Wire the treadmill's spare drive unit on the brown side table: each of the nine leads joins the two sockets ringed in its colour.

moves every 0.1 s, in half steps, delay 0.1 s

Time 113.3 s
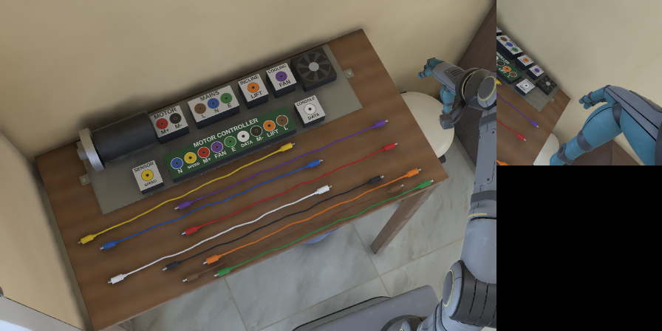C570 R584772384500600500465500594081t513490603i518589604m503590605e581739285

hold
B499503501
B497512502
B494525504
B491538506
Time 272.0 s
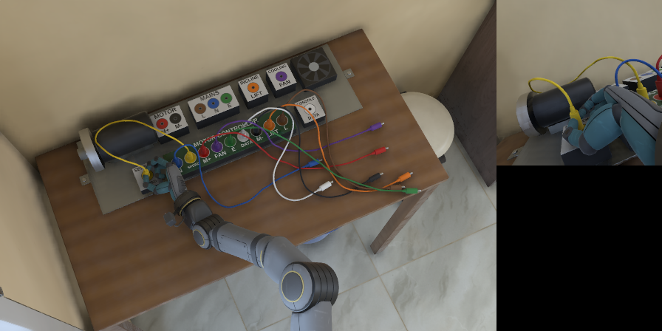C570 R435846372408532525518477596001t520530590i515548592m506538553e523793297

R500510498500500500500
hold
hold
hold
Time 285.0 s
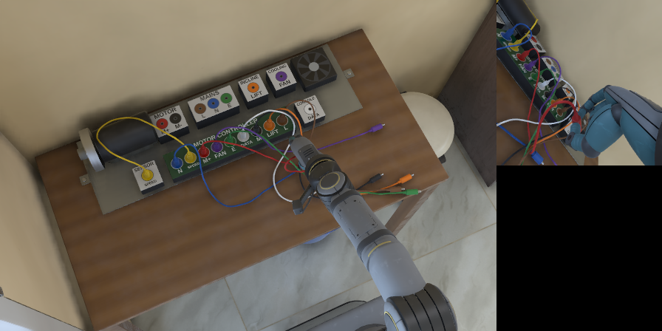C570 R515818369496596527454475585003t514527590i515548592m506537553e559738275

R378482451487494536500
R380482451485496535500
R380484455483498535500
R381484460483500535500
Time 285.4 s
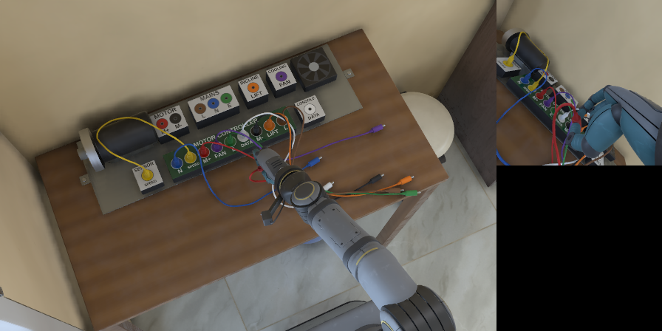C570 R497815362479596519456473586003t514527590i515548592m506537553e557738275

R380488481482502533500e462506530
R380490509482504533500e455514551
R391494544482504531500e461524580
R410496574482506531500e479536608
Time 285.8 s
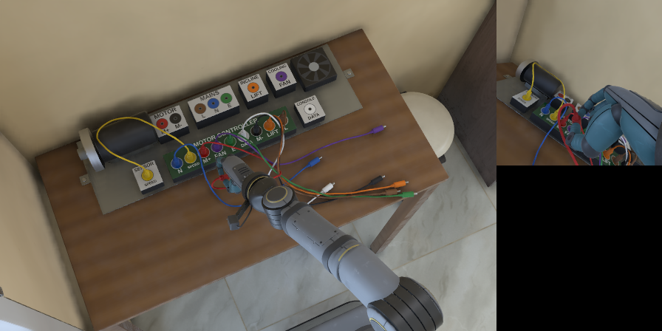C570 R476814358462592509462475589003t514527590i515548592m506537553e550740282

R425498598480508531500e498550630
R433496611478510531500e510566638
R436496620478512531500e509582636
R439498622478514531500t502513494i503487492e502598627
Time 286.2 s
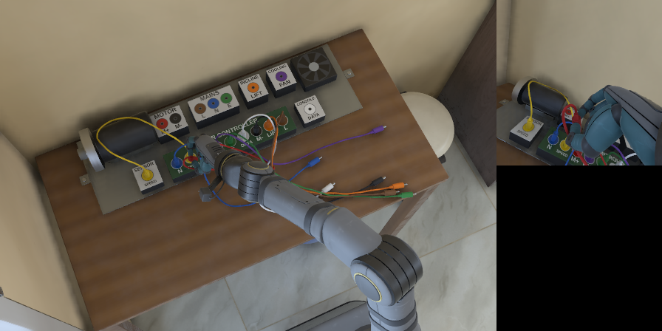C570 R460814375446584500471481594003t514527590i515548592m506537553e550750304

R441502622480516531500
R441510622480518531500
R447532611480518531500
R453560596482518531500
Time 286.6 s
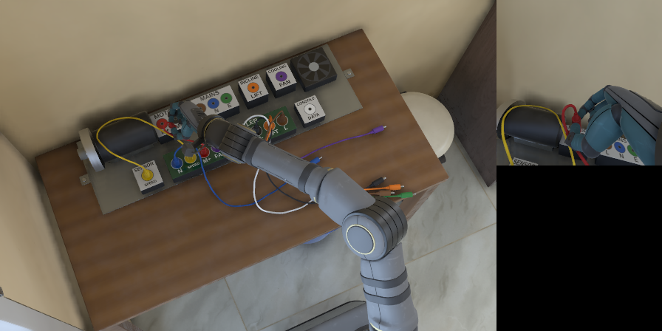C570 R450814392434575496480488597003t514527591i515548592m506537553e547769322

R467582567484518527500
R480592541487518524500
R491586520490514518500
R497574507
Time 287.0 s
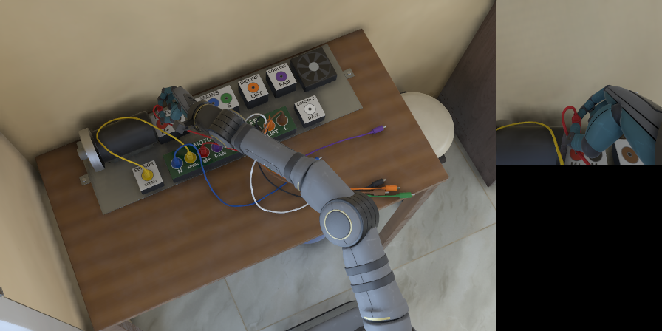C570 R444827402423564496491495599003t514527591i515548592m506537553e540784326

R500552502
R500528500
hold
hold
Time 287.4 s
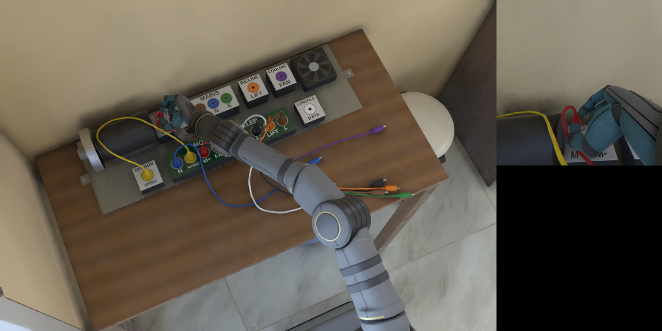C570 R444835403421561497493497600003t514527591i515548592m506537553e539787327

hold
hold
hold
hold
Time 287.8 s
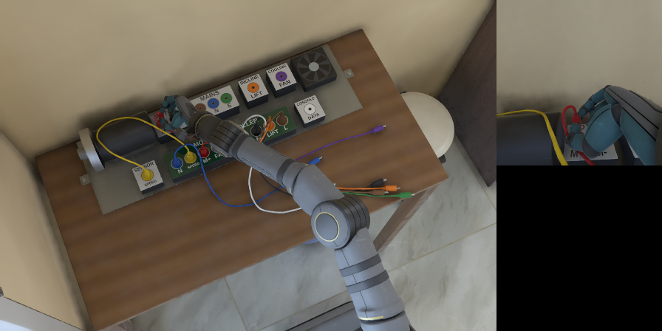C570 R444835403421561497494497600003t514527591i515548592m506537553e539787327

R502496500
hold
hold
hold
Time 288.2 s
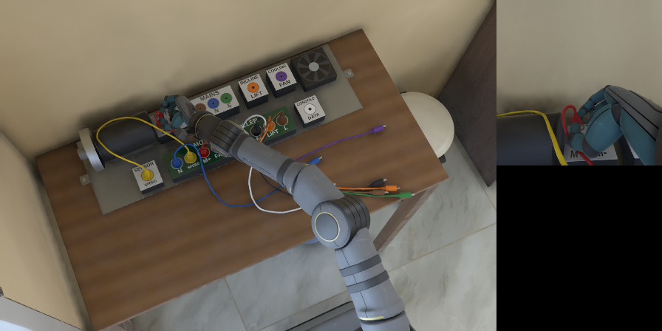C570 R444835403421561497494497600003t514527591i515548592m506537553e539786326

R498504500499500492500
R496508501498500486500
R494512501497500480500
R494512501497500480500
R496512501
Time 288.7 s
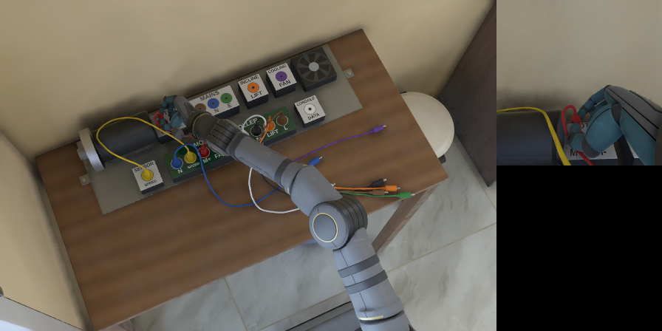C570 R443837403426567496493498600003t514527591i515548592m506537553e536789326

R498514500499500492500
R500516500
R500518500
R502514502
